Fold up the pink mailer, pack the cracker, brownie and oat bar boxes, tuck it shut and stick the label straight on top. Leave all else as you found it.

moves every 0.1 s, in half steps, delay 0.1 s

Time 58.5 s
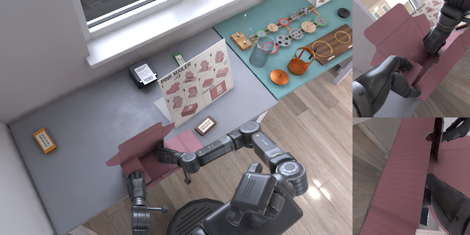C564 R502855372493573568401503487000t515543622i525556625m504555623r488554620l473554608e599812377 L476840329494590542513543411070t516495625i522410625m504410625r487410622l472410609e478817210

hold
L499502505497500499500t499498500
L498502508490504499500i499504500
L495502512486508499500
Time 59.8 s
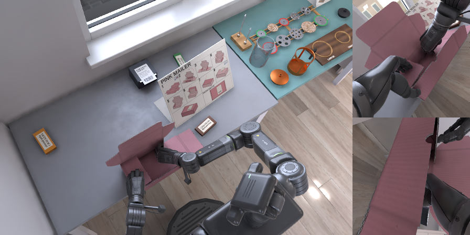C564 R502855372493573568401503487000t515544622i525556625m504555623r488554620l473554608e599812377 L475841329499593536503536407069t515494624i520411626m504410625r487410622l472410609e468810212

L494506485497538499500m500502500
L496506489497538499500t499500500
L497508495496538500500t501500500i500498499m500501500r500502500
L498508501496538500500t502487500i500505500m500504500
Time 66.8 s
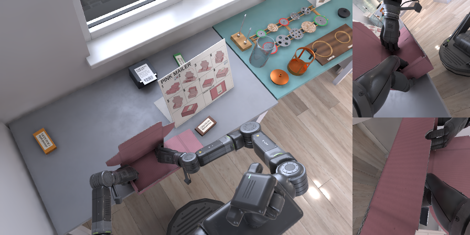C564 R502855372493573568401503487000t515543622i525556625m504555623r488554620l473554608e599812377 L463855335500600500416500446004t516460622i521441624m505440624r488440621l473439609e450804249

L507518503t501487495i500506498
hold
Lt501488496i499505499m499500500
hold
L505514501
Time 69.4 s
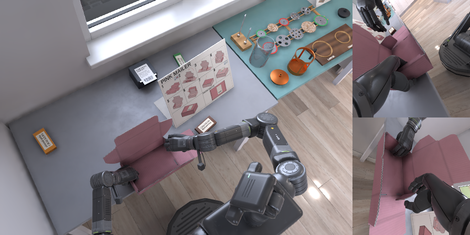C564 R516833369493596527400492500034t515522624i521571626m504572625r488572621l473574609e615804384 L463857335500600500416501445005t516461623i521441624m505440624r488441621l473439609e451804249

R530500524471524506500t500498500i500502500r500502500l500501500 Lt501487495r500500501
R528500523474524506500t500497500i500503500m500503500r500503500l500503500
R525500522474524506500
R524502521474524506500 Lr500503499
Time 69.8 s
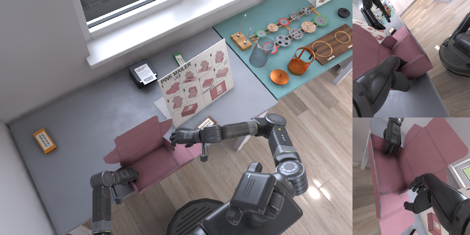C564 R522832373492599509402490519041t515519624i521575626m504575625r488575621l473577609e624805383 L463857335500600500416501445005t516461623i521441624m505440624r488440622l473439609e451804249

R521502520474524506500t500498500i500502500m500502500r500502500l500501500
R517508520476526510500t500497500i500503500m500503500r500503500l500503500
R514510520477526512500t500498500i500502500m500501500r500502500l500502500
R510514520479526512500t500496500i500504500m500503500r500504500l500504500
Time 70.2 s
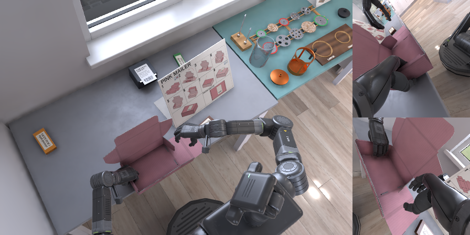C564 R526833376487599493408490538047t515516624i521578626m504578626r488578621l473580609e631806381 L463857335500600500416501445005t516461623i521441624m505440624r488441622l473439609e451804249

R507514519481526511500
R503512512488518507500
R500504504495506503500
hold
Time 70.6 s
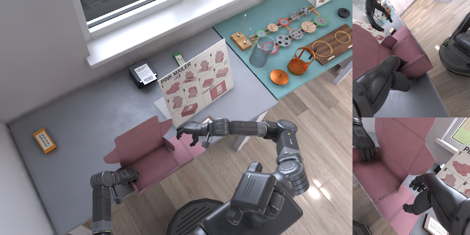C564 R527836379478596483416490554053t515513624i521581626m504581626r487582621l473584609e636808377 L463857335500600500416501445005t516461623i521442624m505440624r488441622l473439609e451804249

R501500502
hold
R495514496497506502500 L504516500
R483540487489518509500 L504520500
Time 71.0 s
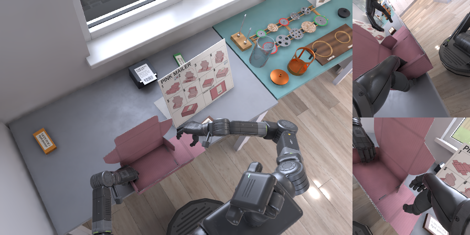C564 R527836379477596483416490554054t515512624i521581626m504581626r487582621l473584609e636808377 L463857335500600500416501445005t516461623i521441624m505440624r488441622l473439609e451804249

R469556474483526515500t500497500i500503500m500503500r500503500l500503500
R457552467482528520500e481562453 Lt501488496i500504499r500503499
R445534465489524521500m500503500e466560450 L504520500
R431524466500522519500e447562446
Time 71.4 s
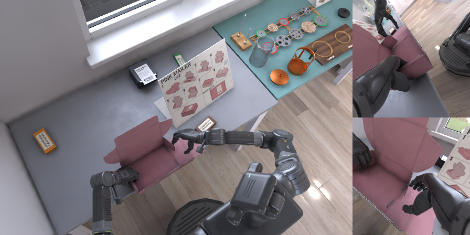C564 R520845373464590478428488568059t515510624i521584626m504583626r487584621l473587609e634818370 L463857335501600501416501445006t516461623i521442624m505440624r487441622l473439609e451804249

R426514477512516516500
R424514494520508518500
R447490497521504516500
R484448481516502507500
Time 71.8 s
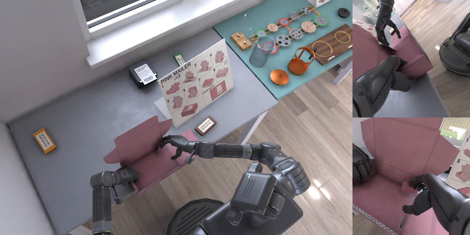C564 R505848369451586489437474573059t515510624i521584626m504584625r487585621l473587609e623829360 L463857336501600501416501445006t516462623i521442623m505440624r487442622l473439609e451804249

R514418457511504498500
R519424435510504497500e478510490
R506442415511504498500e460520472
R485458404510504501500e441526456
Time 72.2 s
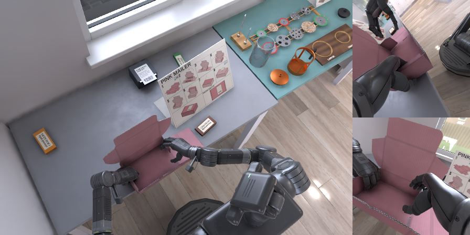C564 R506834360450587498439467572060t515510624i521584626m504584625r487585621l473587609e618831357 L463857336501600501416501445006t516462623i521442623m505440624r487442622l473439609e451804250

R465472402508506502500e424528443
R452486400508506502500e417524435
R441496405508504502500e416518433
R434504412508502502500e419510434
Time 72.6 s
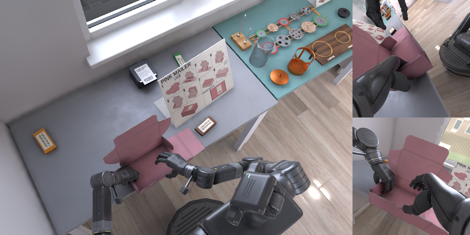C564 R499829340449586505443461572060t515509624i521584626m504584625r487585621l473587609e605836346 L463857336501600501416501445006t516462623i521442623m505440624r487442622l473439609e451804250

R429512419507502500500e417496454
R427518427507504500500e413476487
R431526443e417464512
R444538464503502501500e435464524
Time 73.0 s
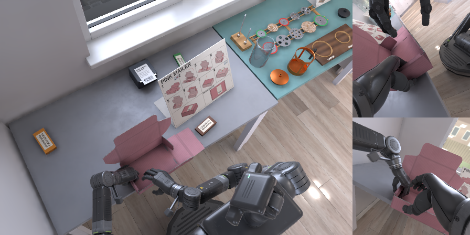C564 R484832323448585511445457571060t515510624i521584626m504584625r487585621l473587609e588836337 L463857336501600501416501445006t516462623i521442623m505440624r487442622l473439609e451804250

R465540484e461474525
R484532496e483482522
R497524502e497492514
R502520503e504498507
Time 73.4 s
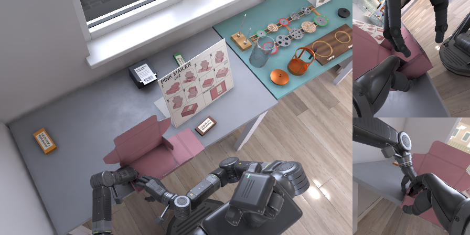C564 R478839319448585512445456571060t515510624i521584626m504584625r487585621l473587609e578830342 L463857336501600501416501445006t516462623i521442623m505440624r487442622l473439609e451804250

R502520503
R501520502
R501516502
R499508503
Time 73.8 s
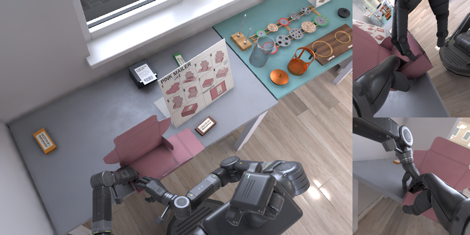C564 R478843319448585512445456571060t515509624i521585626m504584625r487585621l473587609e579830342 L463857336501600501416501445006t516462623i521442623m505440624r487442622l473439609e451804250

Lt500494498i500502500r500501500
Ri499497500 Lt501500500i500501500r500501500
Lt500501500i500499500m500499500r500499500l500499500
Lt500501500i500498500m500498500r500498500l500498500
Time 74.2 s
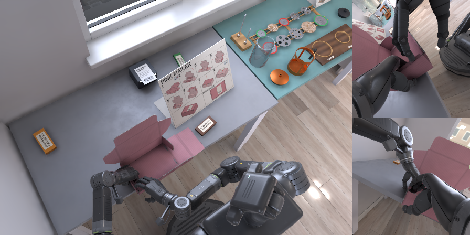C564 R478843319448584512445456571061t515509624i522586625m504584625r487585621l473587609e580830342 L463857336501600501416501445007t516464623i521443623m505440623r487442622l473439609e451804250

Ri499496500
hold
Li500497502
R502498503 Lt500498499i500496502m500497501
R514464503i499496500e489486521 L501518497m500496502
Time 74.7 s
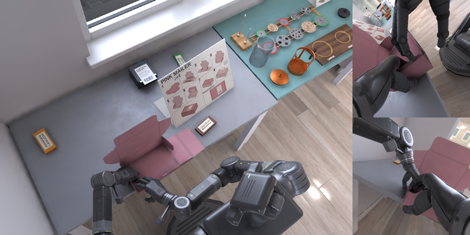C564 R478843319448584512445456571061t515509624i521586625m504584625r487585621l473587609e579830342 L464857336501600501416501445008t516465623i521443622m505440622r487440622l473437609e451805250

R527430507i499495500e481474539 L501520497i500495502
R551430523491496493500i500499500e511486542 L501522497i500495503
R573458545486494488500i500502500 Lt500497499i500494503m500496502
R587482560485494486500 Lm500495503
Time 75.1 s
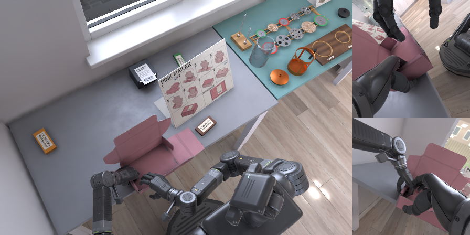C564 R485832322450586509443460572059t515509624i521582625m504584625r487585621l473587609e579827348 L464857336501600501416501445008t516465623i521443622m505440623r487440622l473437609e451805250

R587492565486494488500 Li501493504
R584498567486496488500e587492556 Lt500497500i501492504
R583504569486496488500e591484555 Lt500496500m500495503
R582506572486498488500e597478554 Li500491503m500495502
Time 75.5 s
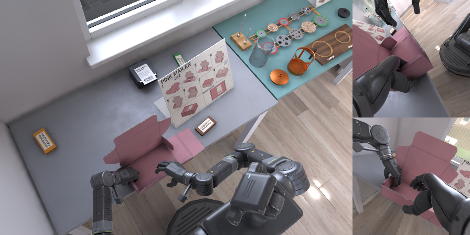C564 R503831334458591498437472573060t515509624i521584625m504584625r487585621l473587609e595828358 L463857336501600501416501445008t516464623i521443623m505439623r487440622l473437609e451805250

R582510575486498488500e603474548 Lt500496499i500490503m500495502
R578512577486498488500e605466544
R577518580485498486500 Li500490503
R571526581485498486500 Li500489503m500495502
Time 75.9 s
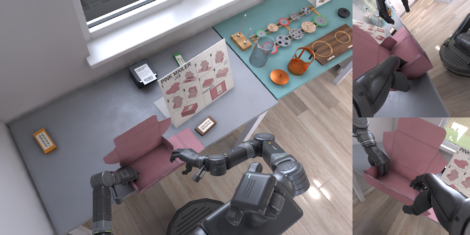C564 R520833349466593488434485574060t515509624i521584625m504584625r487585621l473587609e616823369 L463857336501600501416501445008t516463623i521442623m505438623r487440622l473437609e451805250

R562538577486498488500 Lt500497498
R541562562489498490500
R519580547491500493500 Li500489503
R488560547e507496500 Li500488504
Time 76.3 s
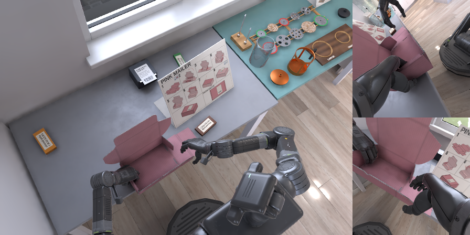C564 R531841361473594480432496574060t515509624i521584625m504584625r487585621l473587609e635815372 L463857336501600501416501445008t516464623i521442623m505438623r487440622l473437609e451805250

R464524554 L503524498m500495503
R446500553 Li500487504
R438498544
R428496524
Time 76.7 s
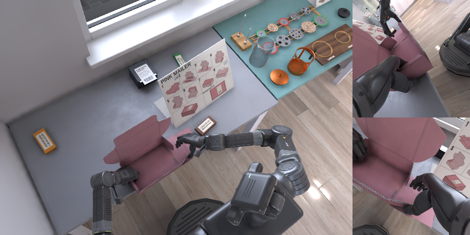C564 R524848371474594478433499574061t514508624i521584625m504584625r487585621l473587609e633814374 L463857336501600501416501445008t516463623i521442623m505438623r487440622l473437609e451805250

R426494504t501502500 Li500486504
R429496479
R438498462t502503500i501501500 Lt500497500i500485504
R453500444e444518484
